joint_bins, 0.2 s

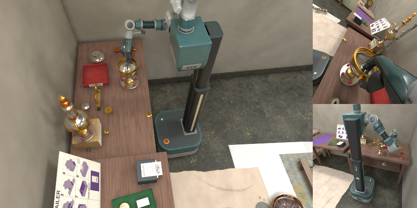R joints -20 41 19 113 82 -83 -66, 340 -289 920, 2 6 -100, 37 93 6, 23, tips 15 27 124, 24 65 126, 7 66 125, -10 43 56, -22 41 51. Torso joints 813. Base. Camera 345 866 2165, -9 -51 -86, -99 17 0

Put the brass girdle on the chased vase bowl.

128 127 127 127 127 129 126 22 128 128 128 128 128 128 128 128 128 128 128 128 128 128 128 128 128 128 128
